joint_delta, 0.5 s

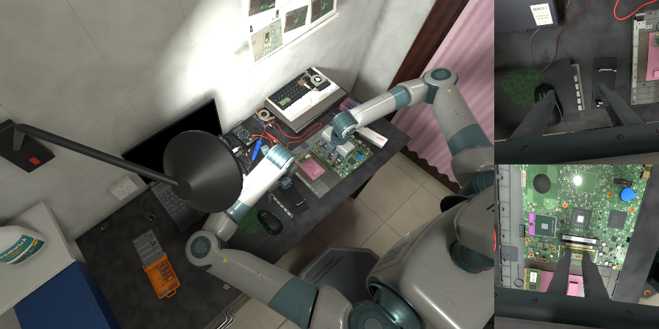R joints 82 48 -98 120 78 -80 -15, 507 -226 30, 0 1 -100, -100 3 0, 20. L joints 78 27 -79 114 82 -99 85, 523 76 119, 0 0 -100, 0 -100 0, 80. Torso joints 640. Base. Camera 243 392 1131, 39 -27 -88, -64 -76 -5

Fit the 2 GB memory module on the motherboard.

R484497495489484511496500 L500499500496500500497500 B500500500
